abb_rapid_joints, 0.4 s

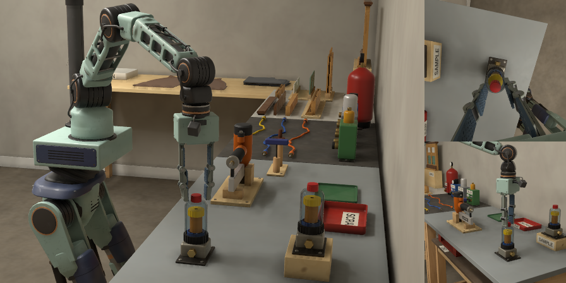R joints 50 47 12 64 -9 69 -156, 485 -431 164, 1 0 -100, -89 -46 -1, 40. Torso joints 400. Camera 877 -1858 636, -23 94 -23, 97 24 1
MoveAbsJ [50.1,47.3,12.2,63.9,-9.1,69.2,-156.2], vmax, fine, tool0;
g_MoveTo 40.0;
Set_torso [400.2];

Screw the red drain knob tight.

g_MoveTo 19.0;
